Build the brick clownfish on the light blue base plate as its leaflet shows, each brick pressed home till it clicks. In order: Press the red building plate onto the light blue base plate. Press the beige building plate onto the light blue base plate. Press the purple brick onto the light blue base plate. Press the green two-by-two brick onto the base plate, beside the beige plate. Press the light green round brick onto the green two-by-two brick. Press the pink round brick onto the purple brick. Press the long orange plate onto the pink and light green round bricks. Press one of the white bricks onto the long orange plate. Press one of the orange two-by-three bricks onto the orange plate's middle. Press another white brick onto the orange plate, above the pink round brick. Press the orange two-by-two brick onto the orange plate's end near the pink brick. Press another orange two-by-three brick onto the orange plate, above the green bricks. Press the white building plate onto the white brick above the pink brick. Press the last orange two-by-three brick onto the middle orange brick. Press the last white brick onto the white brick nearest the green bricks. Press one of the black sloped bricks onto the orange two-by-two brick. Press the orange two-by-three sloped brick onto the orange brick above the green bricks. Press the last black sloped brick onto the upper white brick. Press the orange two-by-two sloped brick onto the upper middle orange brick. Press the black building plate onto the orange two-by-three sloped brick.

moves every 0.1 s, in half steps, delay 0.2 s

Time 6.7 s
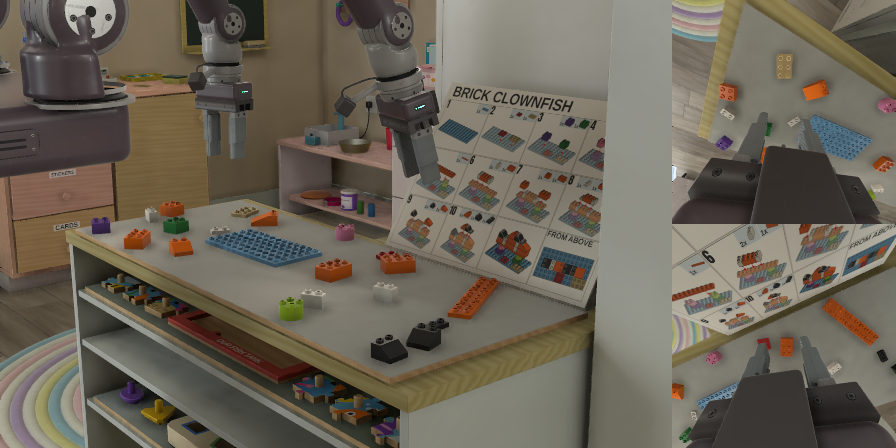C514 R530577630517598507541499409045e478472598 L453583706499600499585500447045e418473678

R458572536493498521500 L510564531503490496500
R472566520495498513500 L505542511503496496500
R486550509 L502522499
R495532503501500502500 L498508496
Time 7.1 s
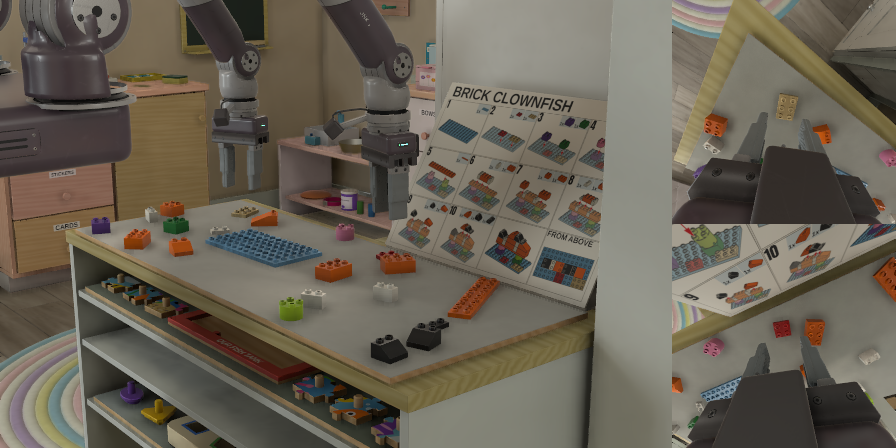C514 R520593639500600500542499409045e480489607 L456598715500600499589500455045e421489684

R499516498
L499498498
R499500498
hold
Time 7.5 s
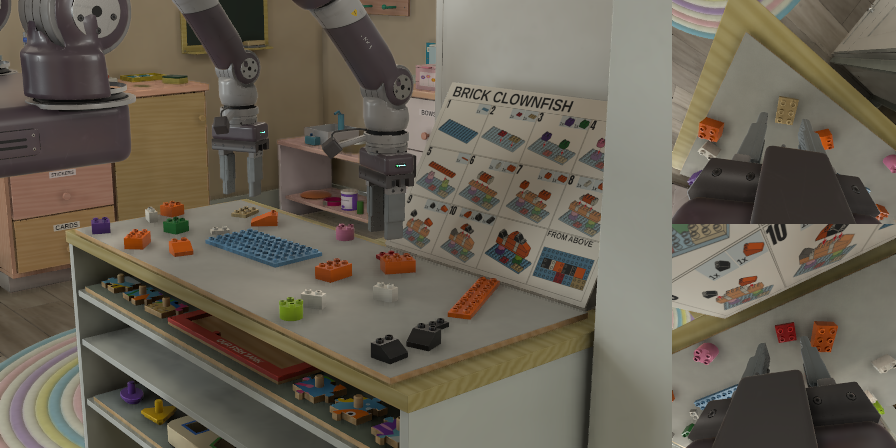C514 R520598639499600500542500409045e481493608 L456599714500600500589500455045e421489684

hold
hold
hold
L499496498
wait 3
